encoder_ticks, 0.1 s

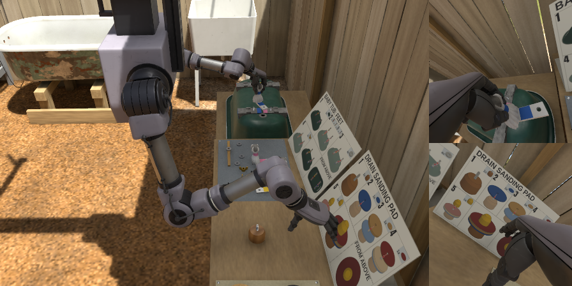R joints 7 12 114 10 -84 5, 499 -321 214, 0 0 -100, 100 0 0, 96, tips 15 -12 123, 26 105 124, 5 106 125, -16 106 122, -40 102 103. L joints -20 55 114 17 -68 68, 407 528 201, 0 -1 -100, -76 -65 0, 12, tips 15 -34 124, 22 -61 125, 5 -61 125, -12 -42 56, -28 -40 51. Torso joints 589. Base. Camera 248 -1081 1111, -3 80 -60, 100 2 -3
2127,2181,3346,2164,1097,2102,96,15,-12,123,26,105,124,5,106,125,-16,106,122,-40,102,103,1823,2673,3342,2240,1277,2823,12,15,-34,124,22,-61,125,5,-61,125,-12,-42,56,-28,-40,51,589,0,0,2048

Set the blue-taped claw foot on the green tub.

2127,2180,3345,2162,1097,2101,96,15,-12,123,26,105,124,5,106,125,-16,106,122,-40,102,103,1856,2655,3323,2204,1150,2959,0,20,-68,106,20,-41,117,5,-42,115,-12,-42,56,-28,-40,51,590,0,0,2048
